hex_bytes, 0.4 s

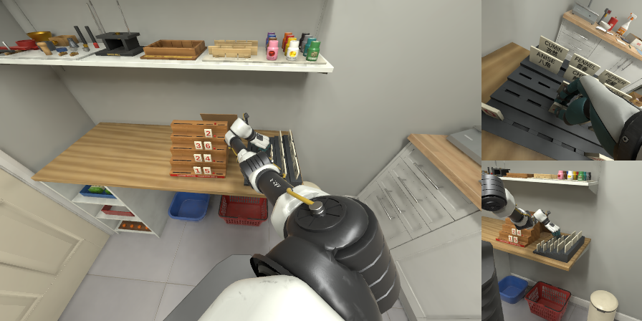R 118 612 689, 8 96 25, 99 -5 -9, 4, tips 15 36 124, 24 55 126, 7 55 125, -10 40 66, -21 39 59. Base. Head -45 46. Camera 686, 0 72 69, 100 0 0

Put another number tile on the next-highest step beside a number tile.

82B7CB6D880E7FC7C8FEF8178AE7D57F47F47ED7F57A57E78007FF7E280C7FE7DC800800800800800
